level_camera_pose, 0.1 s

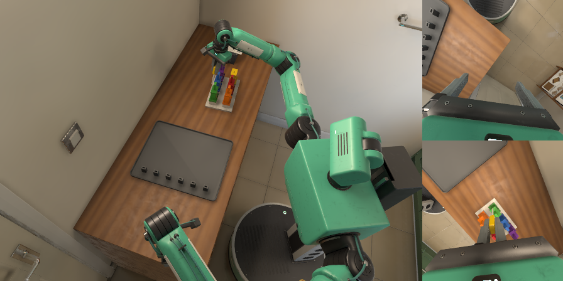R 76 949 1020, -9 100 0, -74 -7 66, 11. L -84 960 225, 0 100 0, 11 0 -99, 110. Base. Camera 2052, 5 84 55, 100 -6 0
R519737505491600500426493566011 L479740306500600500511500401110 B500500500

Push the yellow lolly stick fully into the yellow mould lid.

R527736517493600500418495557000
